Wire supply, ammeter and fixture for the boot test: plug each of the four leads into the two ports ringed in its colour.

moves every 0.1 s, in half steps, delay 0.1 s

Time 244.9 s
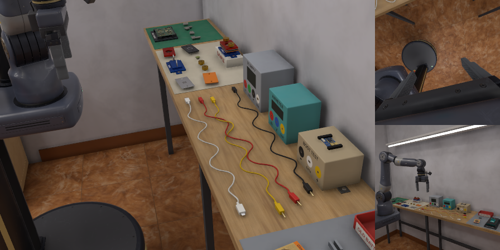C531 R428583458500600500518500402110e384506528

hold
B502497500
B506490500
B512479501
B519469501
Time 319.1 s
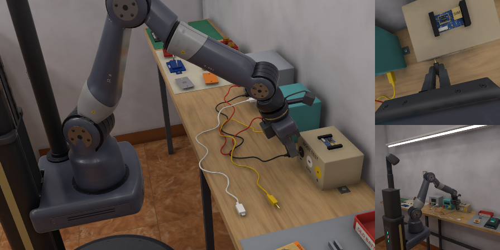C531 R555659472535593508521500402011e465556482

R520500503499500498500
R522500502
R520500501
R520500501
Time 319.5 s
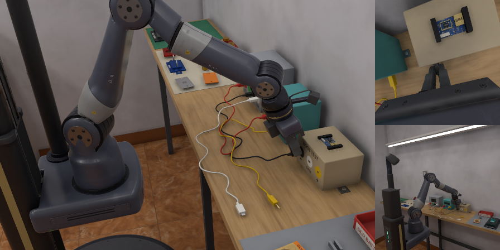C531 R557659472534594508521501402011e467557482

hold
hold
R508500499
R497500497499500496500
hold
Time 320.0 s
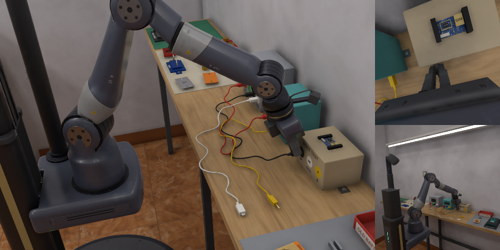C531 R557659472534594508521500402011e467557482

R497500497
hold
hold
R497500499500502500513
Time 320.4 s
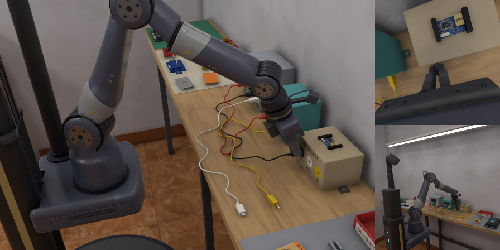C531 R557659472535594507521500402011e467557482

hold
hold
hold
R497494499
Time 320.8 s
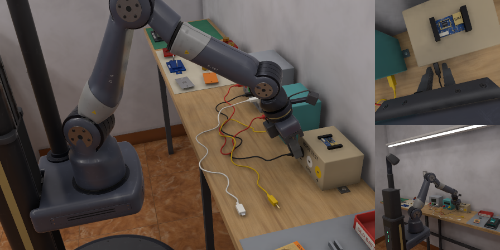C531 R557659472535594507520500402024e467557482

R493484498500502500500
R485472495500508500500
R477464490500516500500
R467466481500528500500
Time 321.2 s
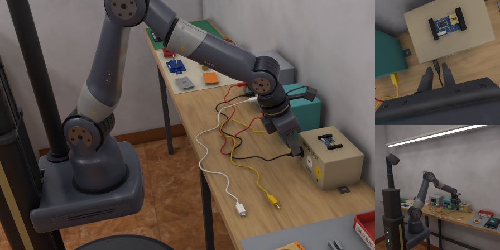C531 R555655471535594506516500401024e464556483

R457480472499538498500
R452492463501546497500
R449498457501548497500
R449502457499550498505
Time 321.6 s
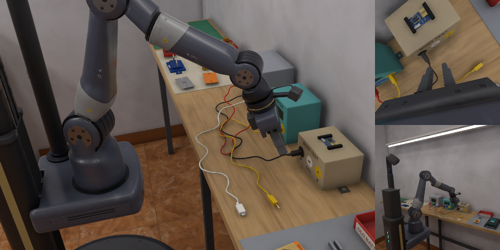C531 R545651465536593495486500401024e455551484

R448502458499550496500
R448502458499550496500
R447502456499552498500
R449502455497552499505
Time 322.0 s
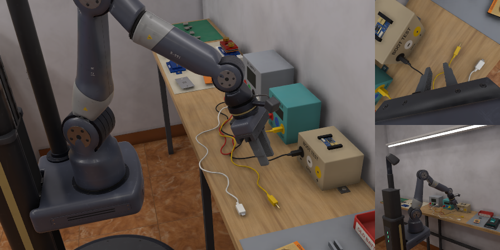C531 R534652456534592481451500413029e448549484

R449502455497552499500
R447502456497552499500
R447504456497552499500
R454506458497550499500
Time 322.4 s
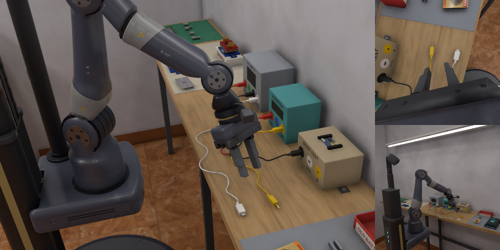C531 R523652446525591468422500437034e443548485

R460510457497548499500
R474516459497544499500
R488524462499538498500
R499526470500528500500
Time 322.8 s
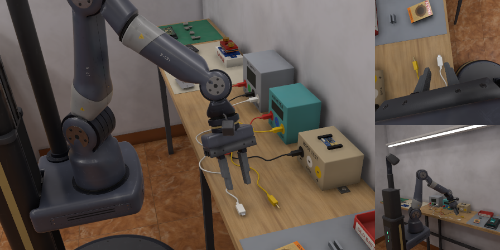C531 R516655437514591460405500467034e445548483

R503520480500520500500
R502512489500510500500
R500504496500504500500
hold
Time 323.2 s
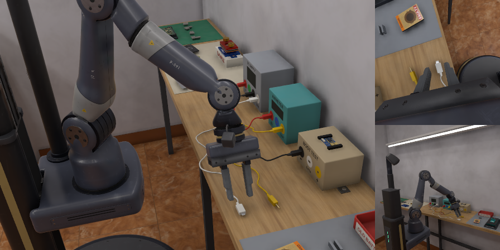C531 R516659433509591459402500480034e451550480

hold
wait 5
R498508501
R498518501500498500500
R500524500
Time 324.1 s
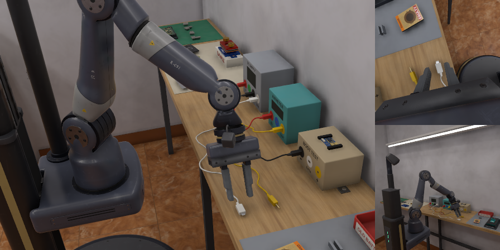C531 R516659433509591459402500480034e451551480

R500526500500498500500
R498524501
R498520501
R500516500
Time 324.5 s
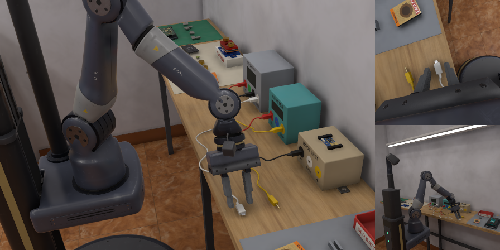C531 R516665433509591459402500478034e455552479

R500512500
hold
hold
hold
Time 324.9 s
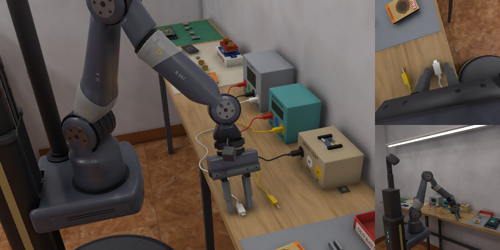C531 R516668433509591459402500478034e456553478

R500498500500500500466
hold
R500500500
hold
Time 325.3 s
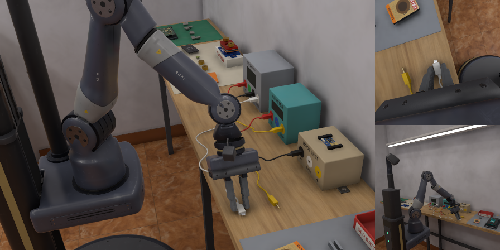C531 R516667433509591459402500478016e456553478

hold
hold
R498496501500496500500
R497486499500492500500
R500474500500482500500
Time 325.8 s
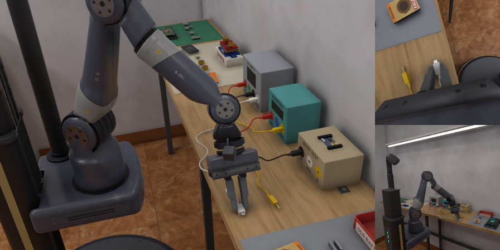C531 R516667433510591459403500476015e456552478

R504464505500470500500
R516464513500460500500
R530472523499454498500
R541482529499450498500
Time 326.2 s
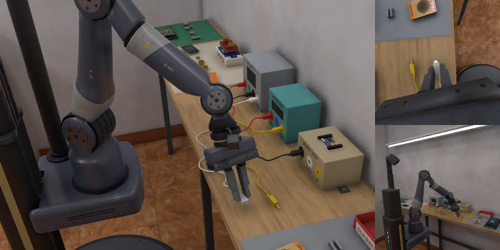C531 R519660435519591462411500454015e449550480

R547486533500448500500
R552488536500448500500
R552488536500448500500
R550488535499448498500
